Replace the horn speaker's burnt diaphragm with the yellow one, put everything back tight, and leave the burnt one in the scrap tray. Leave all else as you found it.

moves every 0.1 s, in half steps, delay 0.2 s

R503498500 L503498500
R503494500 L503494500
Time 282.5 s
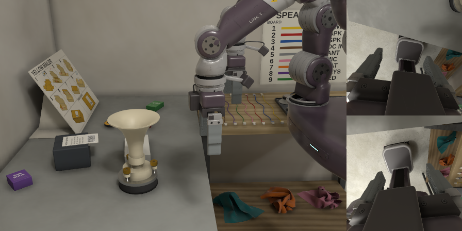C521 R542591517501600500492500600094e597495533 L518593445500600500491500600094e578503443

R503486500e500486500 L503486500e500486500
R503474500e497472500 L501472502e498472501
R503462500e499462498 L501460502e500462500
R503452500e503460500 L503452500e503458500
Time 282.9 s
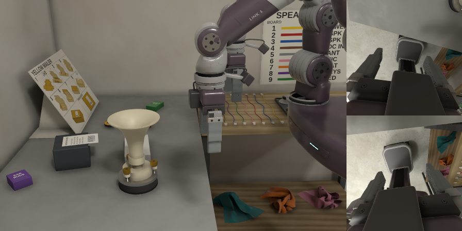C521 R542589517501600500492500600094e598494533 L518591445500600500491500600094e579502443

R503446500e506458501 L502446499e504456499
R503452500e503458500 L503452500e502458499
R500458500e500458500 L503458500e500460500
R500458500e499458498 L502460499e500460500
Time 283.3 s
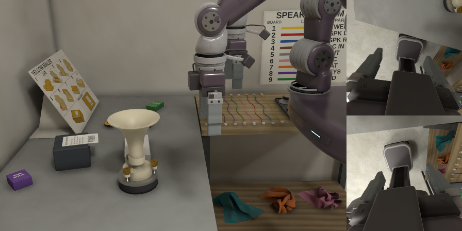C521 R542578517501600500492500600094e598485533 L518580445500600500491500600094e579492443

R502458499e500458500 L502458499e500460500
R503460500e500460500 L503458500e500458500
R503458500e500460500 L503458500e500460500
R503456500e500458500 L503458500e500460500
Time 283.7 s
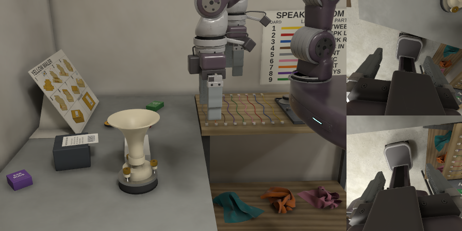C521 R542569516501600500492500600094e598476533 L518571445500600500491500600094e579483443

R503456500e500458500 L503456500e500458500
R503458500e500458500 L501456502e500458500
R503458500e500458500 L501458502e500458500
R502460499e497458500 L503460500e500460500
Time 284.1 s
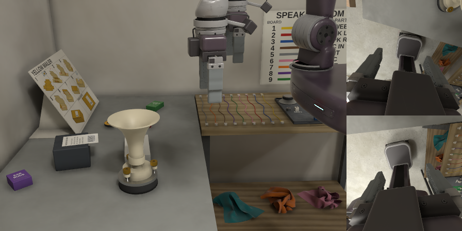C521 R542561517501600500492500600094e598467533 L518563445500600500491500600094e579474443

R502468499e493460498 L503468500e497462500
R503482500e493472498 L502480499e496474501
hold
hold
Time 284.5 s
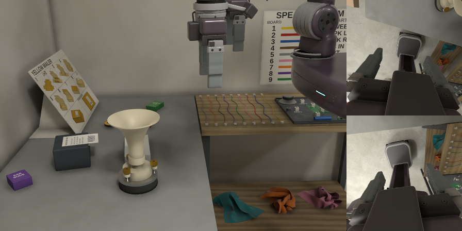C521 R542553516501600500492500600094e598458533 L518555445500600500491500600094e579465443

hold
hold
hold
B502500500
B511501500
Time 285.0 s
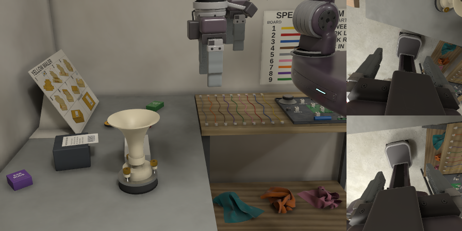C521 R542552516501600500492500600094e597456533 L518554445500600500491500600094e578464443

R500498500 B524501500
B536502500
B546503500
B552503500
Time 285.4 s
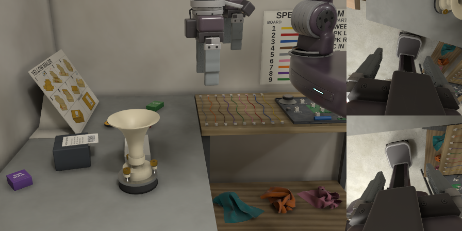C521 R539551516500600500492500600094e592456532 L515553445499600500491500600094e573464442

L497500500 B554503500
B551503500
B545502500
B535502500
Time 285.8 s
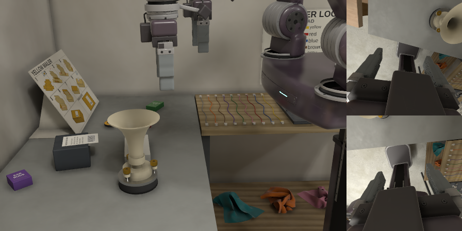C521 R514552512501600500492500600094e570456529 L491554441500600500491500600094e552464439

B522501500
hold
hold
hold
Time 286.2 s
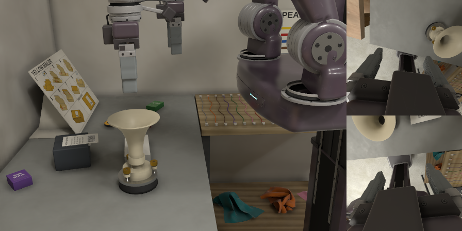C521 R499552510501600501492500600094e556456527 L475554439500600501491500600094e537464437

hold
hold
hold
hold
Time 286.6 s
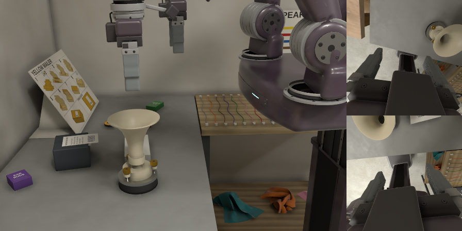C521 R501552511501600500492500600094e555456527 L477554439499600500491500600094e536464437

hold
hold
hold
R492508493500514500500 L508498488
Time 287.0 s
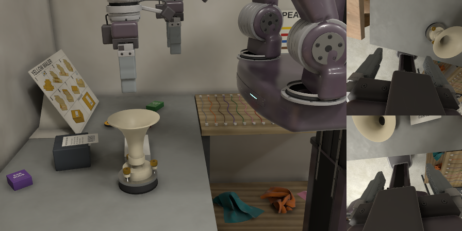C521 R499552510501600500492500600094e555456527 L475554439500600500491500600094e536464437

R481522487500532500500 L517500471
R467540475500558500500 L534500447
R454554463498582501460 L549498427
R446564456498596501460 L556496413
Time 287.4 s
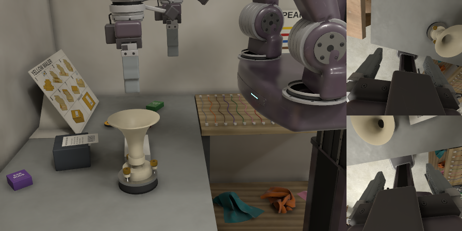C521 R498553510501600500500500600094e551457526 L477554437500600500491500600094e538463435

R442568454498602501460 L559496408
R441570455500604503460 L562498408
R441570455500604503460 L562498408
R445566457498600504479 L562498408
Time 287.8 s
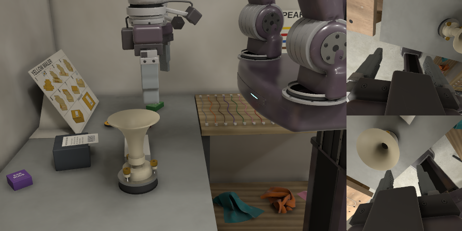C521 R486568500502600500567499575052e533463518 L489554418499600501491499600094e546460430

R449560462498592504500 L562498408
R462544472498568504500 L563498410
R478526482498544504500 L565498409
R492510493498520501500 L565496409
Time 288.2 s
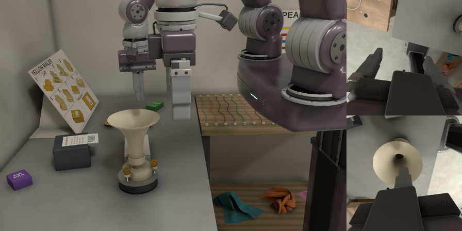C521 R473583491501600501600499509000e517475510 L501554398499600501491499600094e552459425

R500502500498506501500 L563496410
L559498414497500497500
L554500420
L539500440
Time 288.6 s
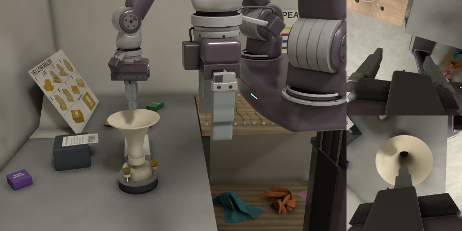C521 R470587488500600500599500488000e514478508 L515554378499600501491499600094e556459419

L525498464
L514496486
L506496498
hold
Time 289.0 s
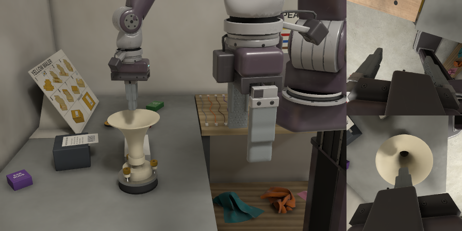C521 R470587488500600500599500488000e514478508 L523554364500600501491499600094e556461412

hold
R501498502
hold
L503496503
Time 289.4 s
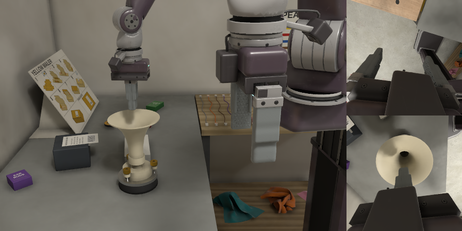C521 R470587488500600500599500488000e514478508 L523554364500600500491500600094e556461412

R503496503
L504496505
hold
hold
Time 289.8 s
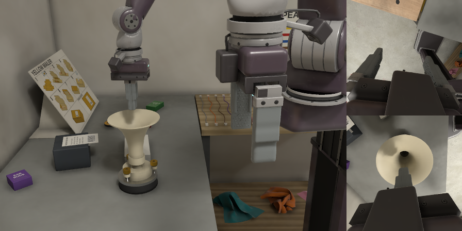C521 R470587488500600500599500488000e514478508 L523554364500600500491500600094e556461412

hold
R503506503
R503516503
R504536502
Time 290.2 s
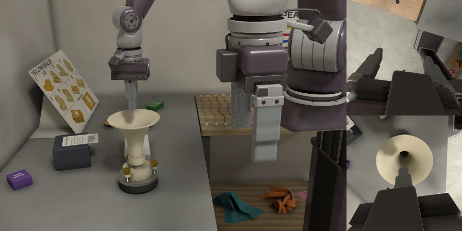C521 R470587488500600500599500488000e514478508 L523554364500600500491500600094e556461412

R504556502
R503572503
R503578503
R501572502
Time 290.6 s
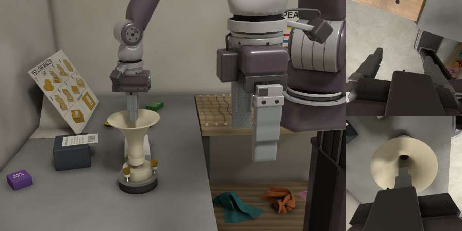C521 R470597488500600500599500488000e511483506 L524554364500600500491500600094e556461412

R501558502
R503538503
R503522503
R503508503
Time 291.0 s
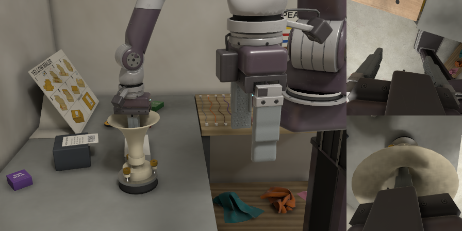C521 R470610488500600500599500488000e504493503 L523554364500600500491500600094e556461413

hold
R501498502 L501498502
hold
R501500502500498500530
R501500502500496500500
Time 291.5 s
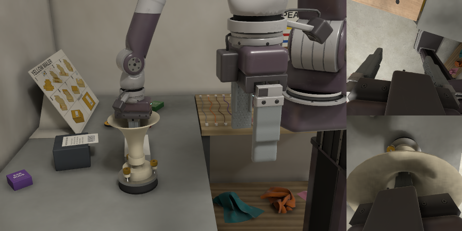C521 R471614489500600500599500488000e503495503 L524554364500600500491500600094e556461412

R501498502500492500500
R501500502500488500500
R501500502500486500500
R501502502500482500500
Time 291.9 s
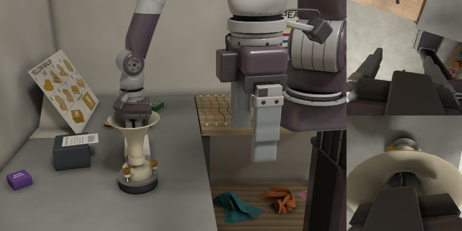C521 R471614488500600500600500492013e503495503 L523554364500600500491500600094e556461412

R501506502500474500500
R503506503500462500500
R503508503500450500500
R501508502500438500500
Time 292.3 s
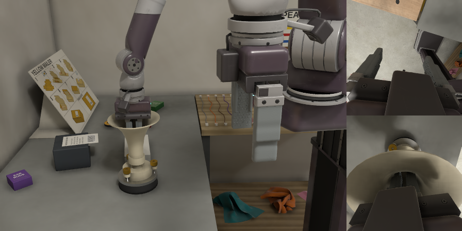C521 R471614488500600500600500507014e503496503 L524554364500600500491500600094e556461412

R503508503501430502500
R503508503501426502500
R501506502500422500500
R503502503501410502500
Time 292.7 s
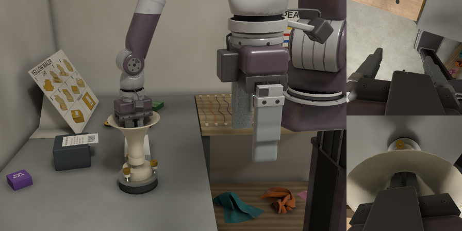C521 R471614488500600500589500545014e503496503 L524554364500600500491500600094e556461412

R503498503501398502500
R503498503501392502500
R503498503501390502500
R503498503501390502500
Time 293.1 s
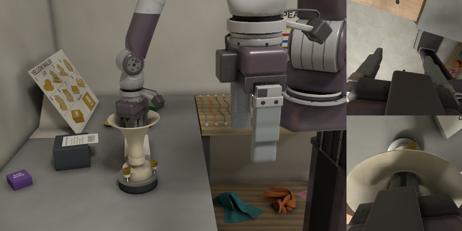C521 R471614488500600500531500595014e503495503 L523554364500600500491500600094e556461412

R503498503501392502500
R503498503501392502500
R501498502503392503500
R501498502501392504500
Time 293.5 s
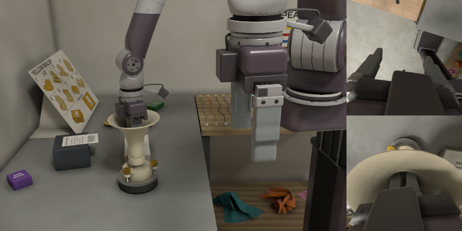C521 R471614488501600500459501591015e503496503 L523554364500600500491500600094e556461412

R501498502501392504500
R501498502501394504500
R501498502501394504500
R501498502501392504500
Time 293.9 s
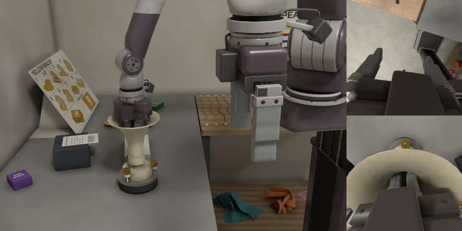C521 R471614488501600500405501530015e503496503 L523554364500600500491500600094e556461412

R501498502501392504500
R501498502500392503500
R501498502500392503500
R501498502500392503500
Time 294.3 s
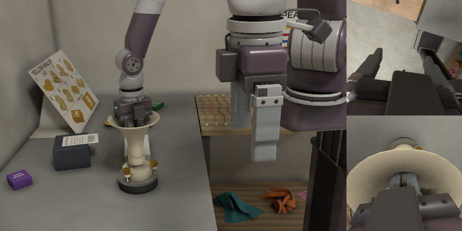C521 R471614488501600500419501441015e503496503 L523554364500600500491500600094e556461412

R501498502500394503500
R501498502498404504500
R501498502498420504500
R501498502500454503500
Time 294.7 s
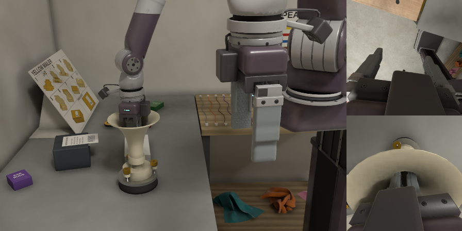C521 R471613488501600501488501401015e503496503 L523554364500600500491500600094e556461412

hold
hold
R501494502498550501485
R501492502497600503500
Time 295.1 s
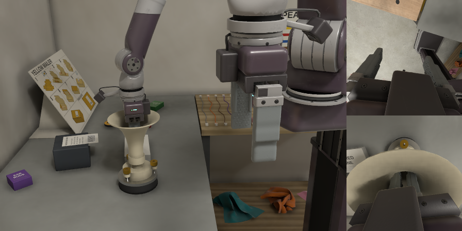C521 R471613488501600501517501402015e503496503 L523554364500600500491500600094e556461412

R503490500500616503500
R503490503500616500500
R501494502498614501500e494494499 Le500502500
R501498502498616501500
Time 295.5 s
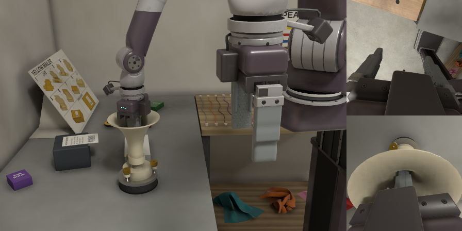C521 R471612488500600500449500414000e504495503 L524554364500600500491500600094e556461412

R501500502499616498500
R501498502499614498500
R503498503500614500500
R503498503498616501500
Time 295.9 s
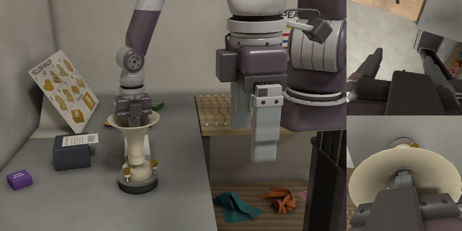C521 R471612488500600500403500474000e503494503 L523554364500600500491500600094e556461413

R501500502497616500500
R501500502499616498500
R503498503499616498500
R503498503499616498500
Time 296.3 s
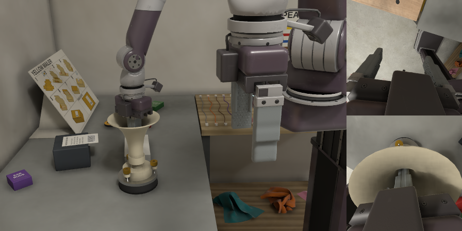C521 R471612488500600500426500567000e504494503 L524554364500600500491500600094e556461413

R501498502500614500500
R501498502500614500500
R503498503497616500500
R503500503497616500500
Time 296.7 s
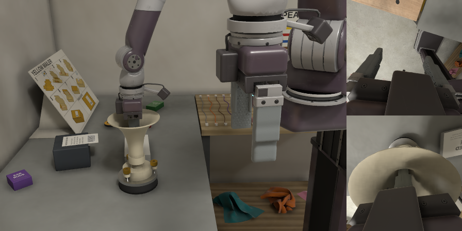C521 R471612488500600501494499600000e504494503 L523554364500600500491500600094e556461413

R501500502498616501500
R501498502500616500500
R501498502499616498500
R501498502498614501500
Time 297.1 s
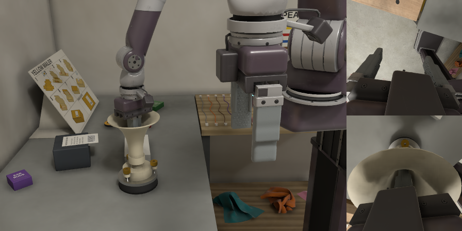C521 R471612488500600500573500568000e504494503 L523554364500600500491500600094e556461413

R503502503498614501500
R503504503499616498500
R501506502499616498500
R501506502500600500530
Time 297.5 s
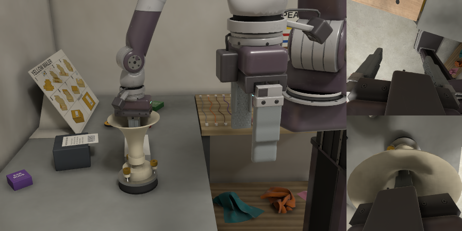C521 R471612489500600500597500475000e504494503 L523554364500600500491500600094e556461413

R501504502501518502500
R501500502501430502500
R501500502500390500500
R501500502500382500500
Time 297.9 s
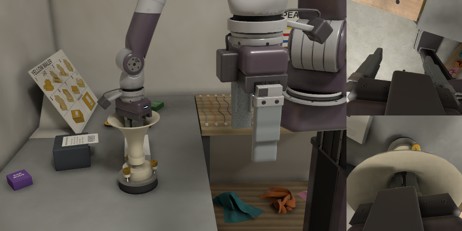C521 R471613488500600500576500435013e503495503 L523554364500600500491500600094e556461413

R503500503501384502500
R503500503501384502500
R503500503501384502500
R503500503501386502500
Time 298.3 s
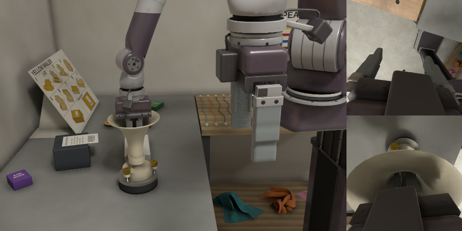C521 R471613488500600500597500526015e503495503 L523554364500600500491500600094e556461412

R503500503501386502500
R503500503501384502500
R503500503501384502500
R503500503501384502500
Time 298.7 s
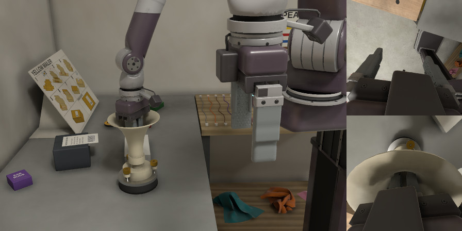C521 R471613488501600500551500586015e503495503 L523554364500600500491500600094e556461413

R503500503501386504500
R503500503501386504500
R501500502500386503500
R503500503500384503500
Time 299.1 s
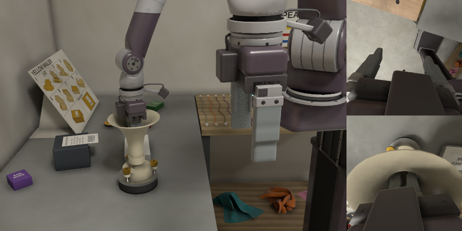C521 R471613488501600500455501589015e503495503 L523554364500600500491500600094e556461413

R501500502501384504500
R501500502501386504500e496496495 Le499502498
R501500502500386503500
R501500502500384503500
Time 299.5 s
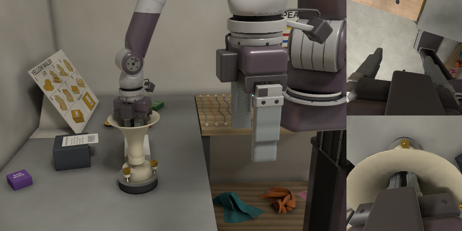C521 R471613488501600500405501532015e503495503 L523554364500600500491500600094e556461413

R501500502500384503500
R501500502500386503500
R501500502500386503500
R501500502500386503500
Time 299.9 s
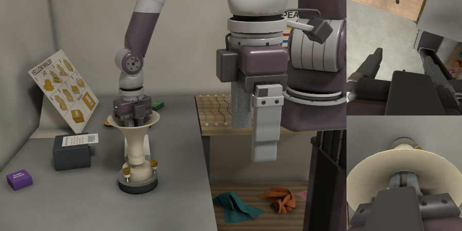C521 R471613488501600500415501447016e503495503 L523554364500600500491500600094e556461413

R501500502500386503500
R501500502500394503500
R501500502500434503500
hold
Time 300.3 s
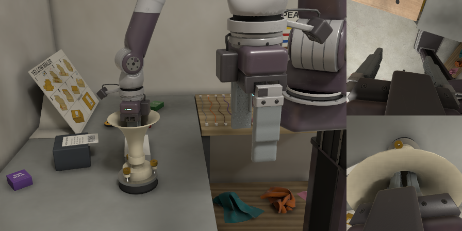C521 R471613488501600501498501400016e503495503 L523554364500600500491500600094e556461413

hold
hold
R501496502498550501492
R501494502497600503492
